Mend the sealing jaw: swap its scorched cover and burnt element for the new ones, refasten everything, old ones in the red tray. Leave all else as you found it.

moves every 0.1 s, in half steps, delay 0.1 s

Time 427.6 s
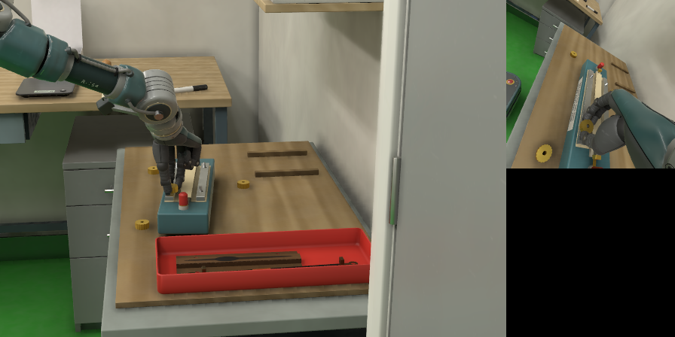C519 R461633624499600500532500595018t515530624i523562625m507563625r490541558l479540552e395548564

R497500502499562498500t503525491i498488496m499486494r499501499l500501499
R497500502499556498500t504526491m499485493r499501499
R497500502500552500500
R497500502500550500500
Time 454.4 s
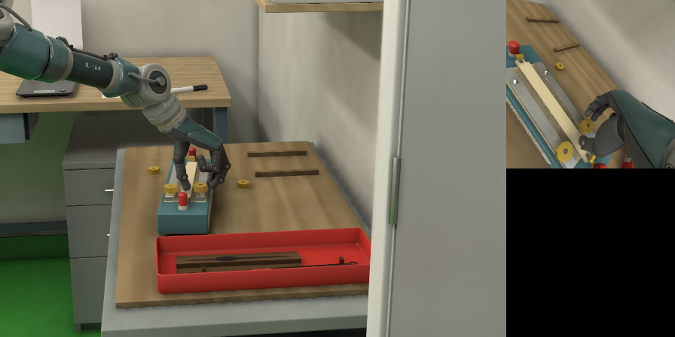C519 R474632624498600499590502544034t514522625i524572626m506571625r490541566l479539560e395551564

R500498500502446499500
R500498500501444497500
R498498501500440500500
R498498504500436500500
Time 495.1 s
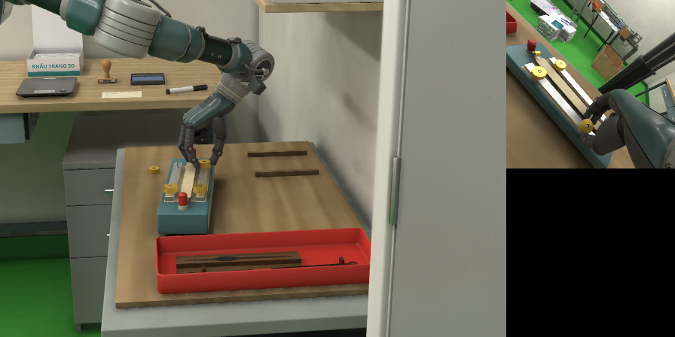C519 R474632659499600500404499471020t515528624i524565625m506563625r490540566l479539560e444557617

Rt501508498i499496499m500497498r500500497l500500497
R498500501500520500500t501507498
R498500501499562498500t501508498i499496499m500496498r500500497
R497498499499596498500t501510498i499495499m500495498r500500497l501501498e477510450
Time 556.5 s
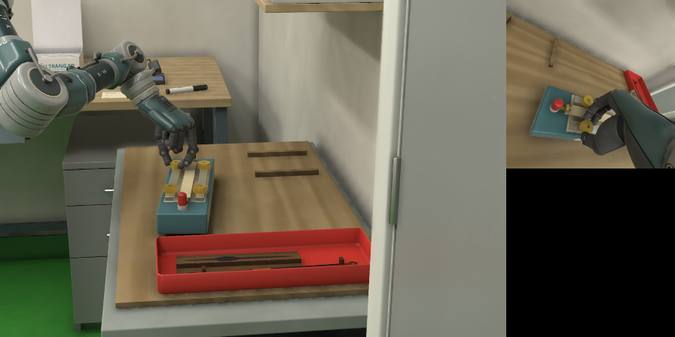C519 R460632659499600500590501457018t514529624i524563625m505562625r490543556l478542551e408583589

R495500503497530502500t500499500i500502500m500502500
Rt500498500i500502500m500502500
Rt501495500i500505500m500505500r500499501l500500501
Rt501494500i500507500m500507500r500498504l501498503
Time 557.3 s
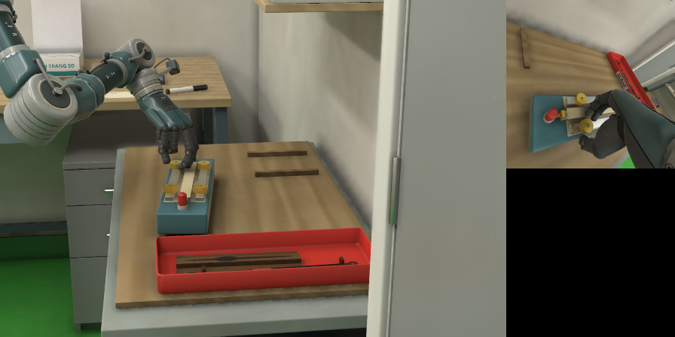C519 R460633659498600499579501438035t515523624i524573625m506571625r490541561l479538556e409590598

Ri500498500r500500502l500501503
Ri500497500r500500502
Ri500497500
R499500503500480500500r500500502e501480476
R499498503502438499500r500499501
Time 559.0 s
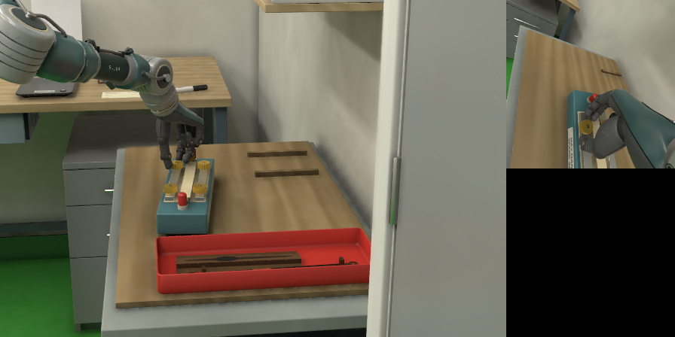C519 R460632658498600499546502589034t515522624i524571625m506571625r490540566l478539559e409556572

R498498501500428500500
R497500502501414502500
R498498504503402501500e551516545
R499498506503394501500
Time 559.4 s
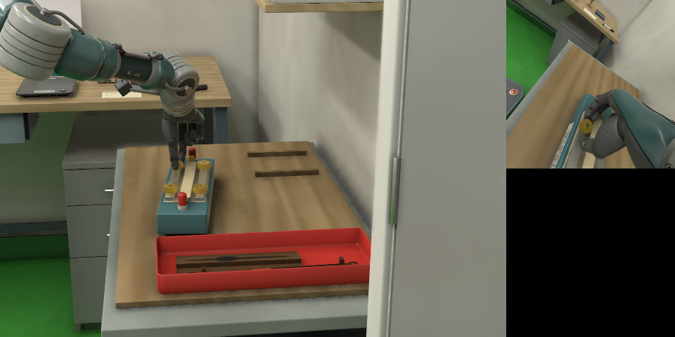C519 R460632658499600499495501600034t515522624i524571625m506571625r490540566l478539559e415557577

R498498504501390502500
R497500502501388502500e567510576
R497502502500388500500t500502500i500498500m500497500
R497502502500388500500t500504500i500497500m500495500
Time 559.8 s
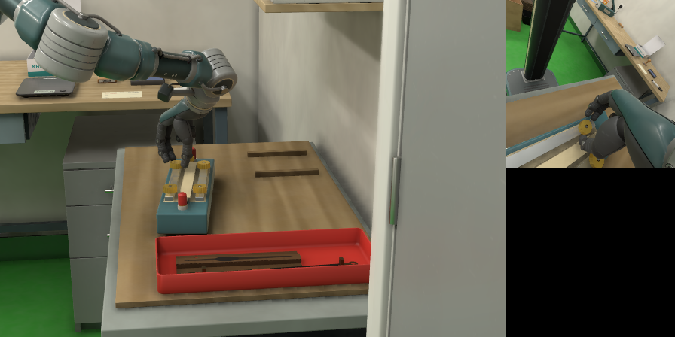C519 R460632659499600500426499567034t515522624i524571625m506571625r490540566l478539559e428560590

R497502502498388501500i500497500e550498577
R498502501499388498500t500503500i500497500m500495500
R498502501499398498500t500503500i500497500m500495500
R497502499497436499500t500503500i500497500m500495500
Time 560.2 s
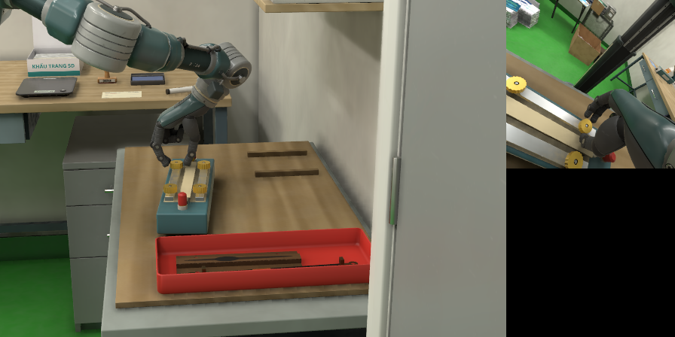C519 R460632659499600501400499493026t515526624i524568625m506566625r490540566l478539559e438559605

Rt500503500i500497500m500495500
Rt500503500i500501500m500501500
R498500501500500500500t500501500i500501500m500499499
Rt501511497i499496499m500494497r500500499l501500499
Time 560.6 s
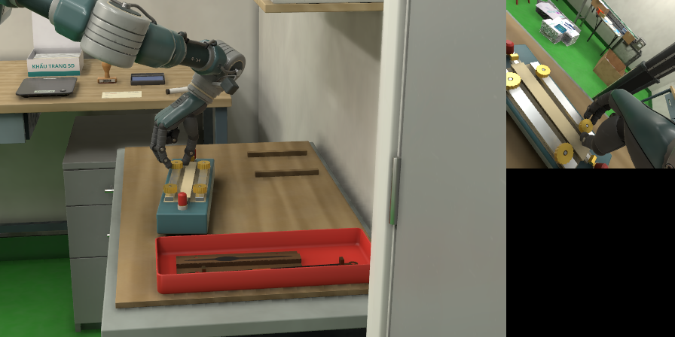C519 R460633658498600500406498465021t515528624i524565625m506562626r490540566l478539559e440559609

Rt502520494i498490498m499489496r500500497l501500497
R498500501499510498500t503525491i498488497m499486495
R498500501499546498500t502520493i499491497m500489495r500500497l501500497e489502479
R498500501500584500500t502516495i499492498m500490496r500500497l501500498
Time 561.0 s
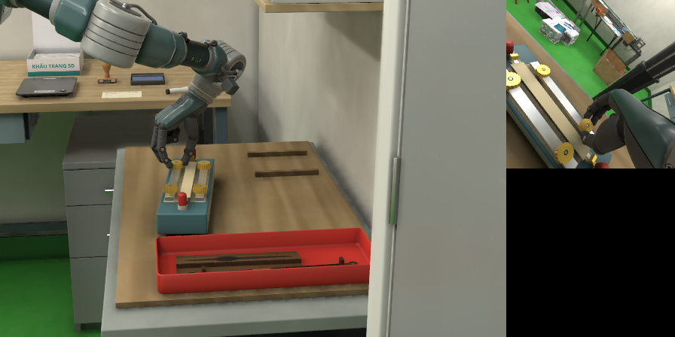C519 R460633659499600500405499467017t515531624i523564625m505561625r490540563l479539557e440559609

R497500499500602500500m500491496l500500498e468504444
R497500499499606498500t502519494i498491498m500490496r500500497l500500498
R497500499497606499500t503522492i498490497m500489495l500500498
R497500499500606500500t504525491i498489496m500487494r500501497l500501498
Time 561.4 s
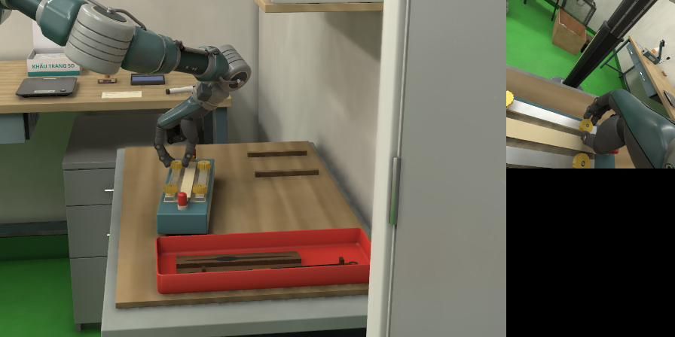C519 R460633659499600500406499533017t514531624i524564625m506561625r490540560l479539554e434560598

R496500501499606498500l500501498e440494427
R496500501499606498500
R496500501499606498500r500501499l500501499
R496500501499604498500
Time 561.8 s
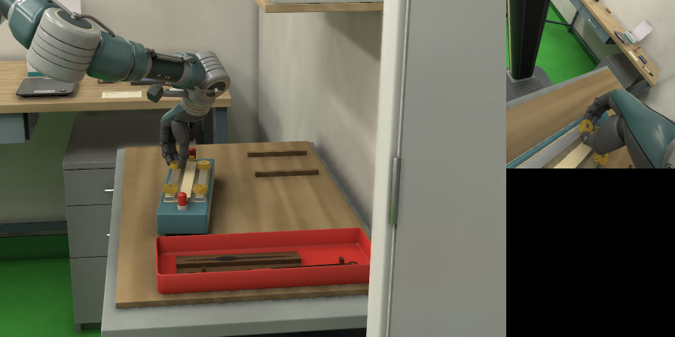C519 R460633659499600499455500589017t513530624i524563625m507561625r490541557l479540552e422559583

R496500501500594500500e455478457
R496502501500582500500t507525490r499501499l500501499
R494500502499570498500
R494500502499560498500
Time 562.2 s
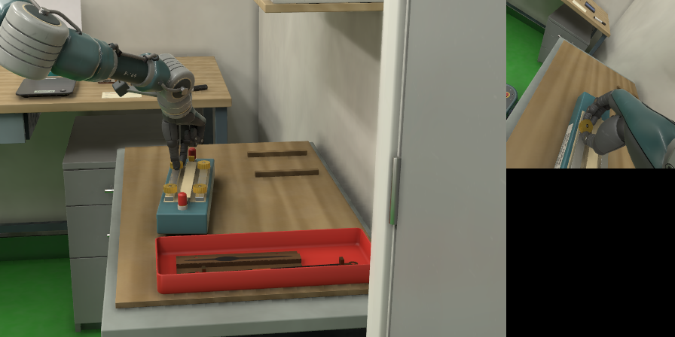C519 R460633658498600499521501598017t512531624i524563625m507561625r490542557l478541551e412555574

R493500504500554500500
R493500504500552500500
R493500504500554500500
R493500504498558501500
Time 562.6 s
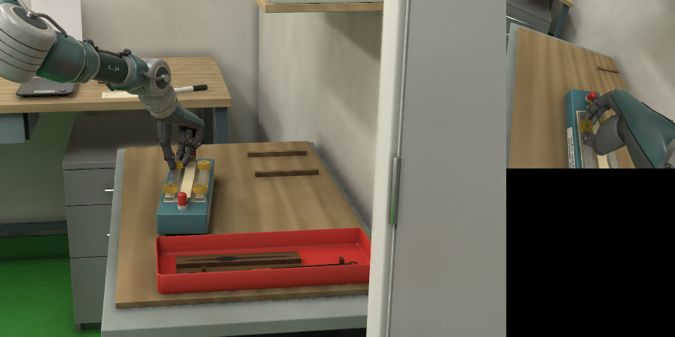C519 R460633658499600500559501581017t513531624i524563625m507561625r490542556l478542551e408556572

R493500504498568501500t507525491r500501500
R494500506497580499500
R494500506497592499500e504562536
R494500506499596498500e513568549
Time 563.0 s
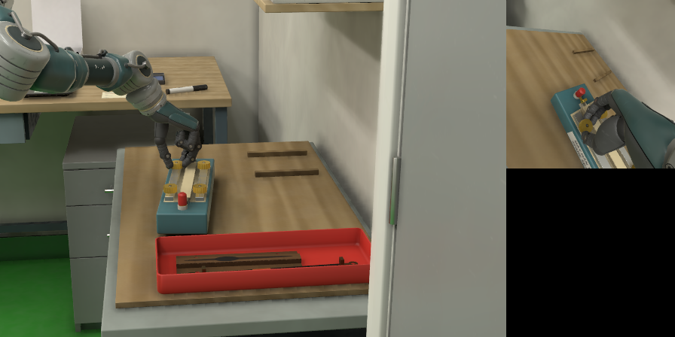C519 R460633658498600499590502544017t514531624i524563625m507561625r490543556l478542551e405565574

R496500508499566498500
R496500508500528500500
Rt508525491m498486494
hold
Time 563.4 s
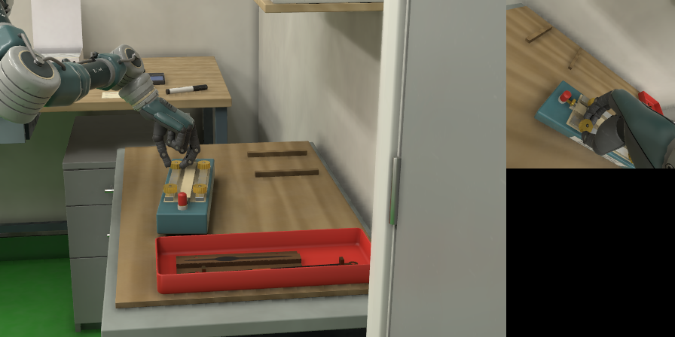C519 R460633658499600499600501498017t513531624i524563625m507561625r490543556l478542551e407575581

hold
hold
R497498507m500488495
R497498507500500500500
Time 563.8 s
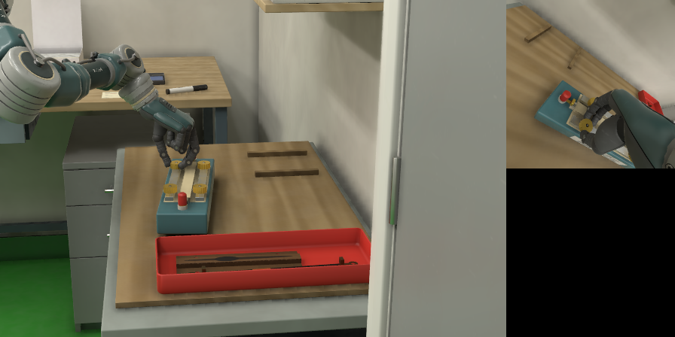C519 R460633658498600499600501498016t516531624i524564625m505560625r490543556l478542551e407575581

R497500507500518500500t504526490i498488496m500488494
R497500507500544500500t503526490
R498500508500542500500
R498498508500522500500
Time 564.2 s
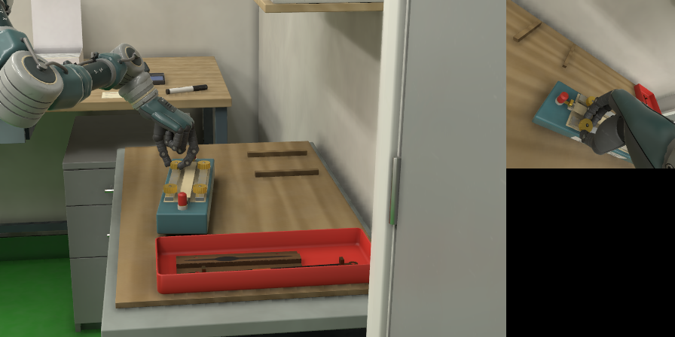C519 R460633658498600500599502483016t517531624i523564625m505559625r490543556l478542551e408578584

hold
hold
R499500506500526500500
R499500506499548498500e513530542
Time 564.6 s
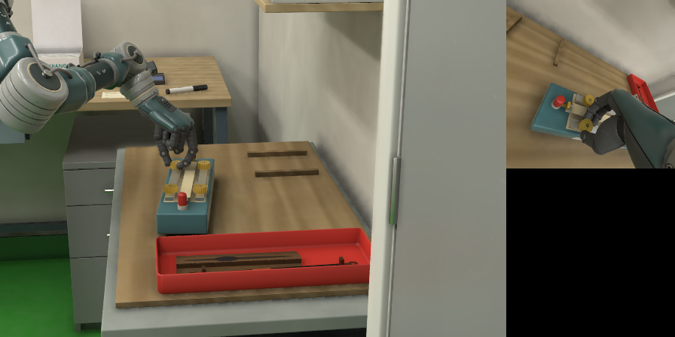C519 R460633658498600499596502474016t516531624i523564625m505560625r490543556l478542551e408580587

R499500506499538498500
R499500506500516500500
hold
hold
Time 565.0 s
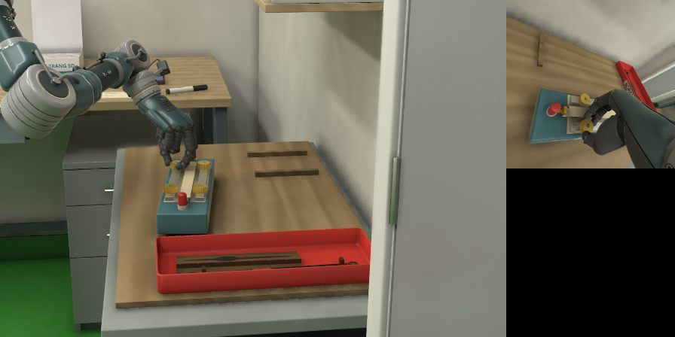C519 R460633658499600500588501452016t512531624i523563624m505561625r490543556l478542551e410585593

R498500504500528500500
R498500504500550500500t508526489i498488496m500486493
R498500504498540501500
R498500504
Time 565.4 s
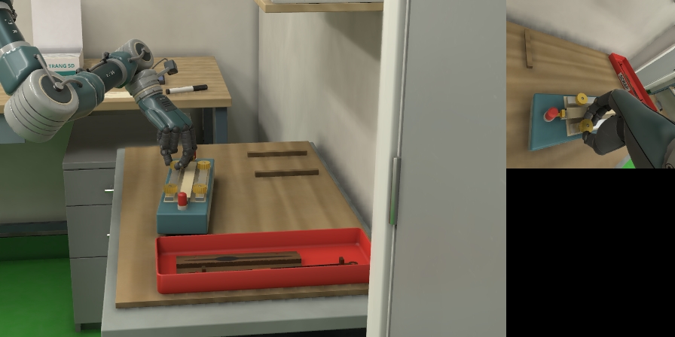C519 R460633658499600500578501437015t511532623i523563624m505560625r490543556l478542551e411588597

hold
Rt511526490
Rt508520493i499491497m501489495
Rt503507498i499497499m500496498
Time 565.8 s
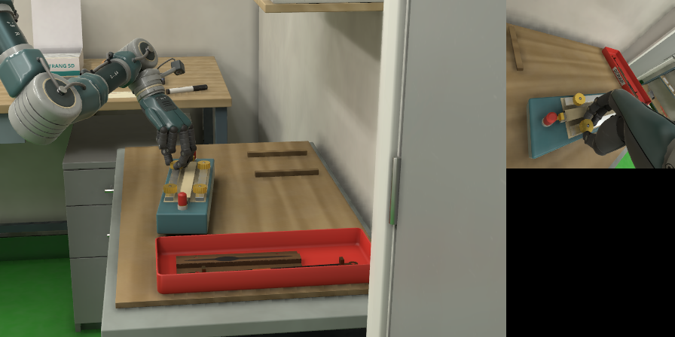C519 R460633658498600500573501432015t511532623i524563624m505560625r490543556l478542551e411589599

Rt500499500i500501500m499500500
Rt500499500m499501500
Rt500498500i500502500m500501500
Rt501498500i500502500m500502500
Rt501494500i500506500m500507499r500499501l500499501
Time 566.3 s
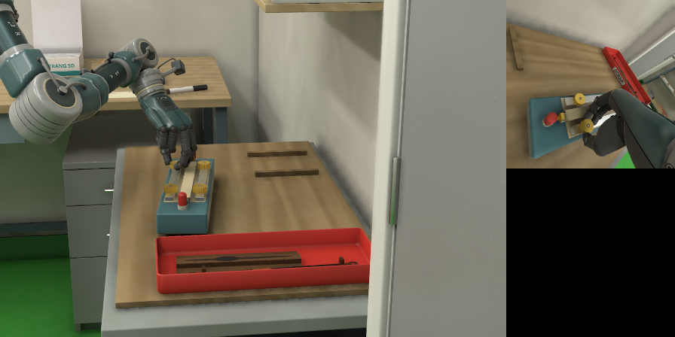C519 R460633659498600500573501432020t510529623i524565624m504563625r490543556l478542551e411589600

Rt503494501i500510501m501509500r500498504
Rt503495501i500511501l501498505
Ri500510501m502503500r500499507l501499503
R498498501t502499500i500508501m501500500l501499506
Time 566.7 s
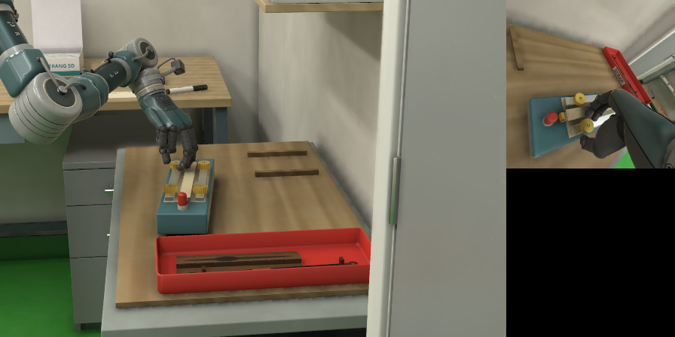C519 R460633659498600500573501432035t513523624i524573625m505572625r490541560l478540554e411589600

R498484501r500500504
R497466499t501496500i500507500m500503500r500500502l500499504
R488454493500492500500t500490500i500507500m500509500r500500502
R475452483500480500500t500485500i500509500m500514500e497470459
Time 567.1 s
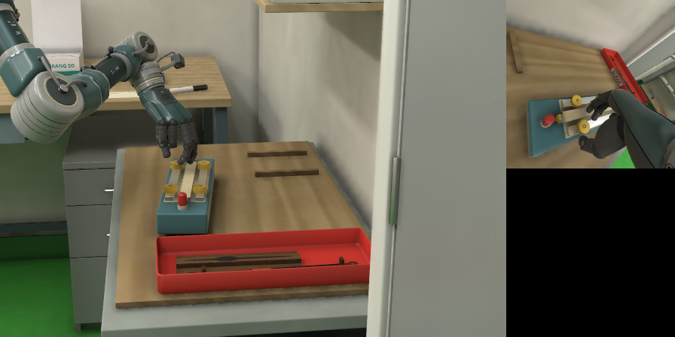C519 R460628659498600500573501432042t515521624i524582625m506573625r490540565l478539559e412589600

R458450472502466499500t500486500i500509500m500514500e482454428
R444448462502454499500i500504500e464438409
R439450458502450499500i500500499e452424405
R444454462502454499500i500498500e449418411
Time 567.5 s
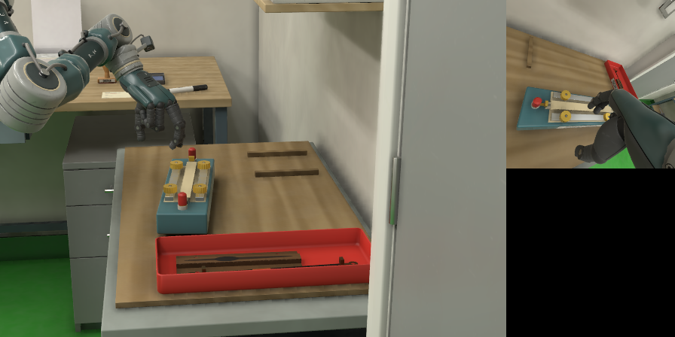C519 R451618652499600500589501454069t515506624i524591625m506589625r490540566l478539560e408580586

R459468477500466500500i500499500e460434435
R480484492500482500500
hold
hold
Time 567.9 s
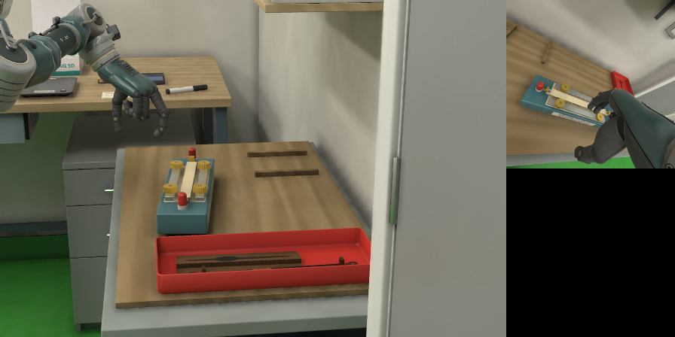C519 R444612647499600500596501474070t515505624i524589625m506589625r490540566l478539560e400568573

R498500501
hold
hold
hold
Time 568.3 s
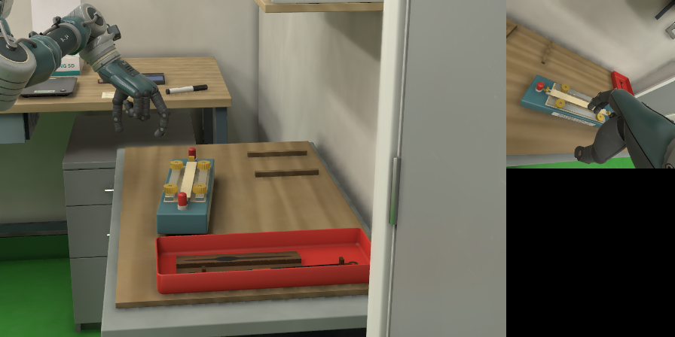C519 R444612647499600500596501473070t515505624i524589625m506589625r490540566l478539560e400567573

hold
hold
hold
hold
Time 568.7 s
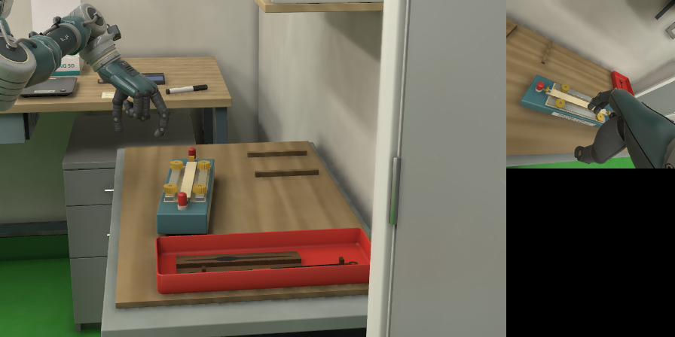C519 R444612647499600500596501473070t515505624i524589625m506589625r490540566l478539560e400567573

hold
hold
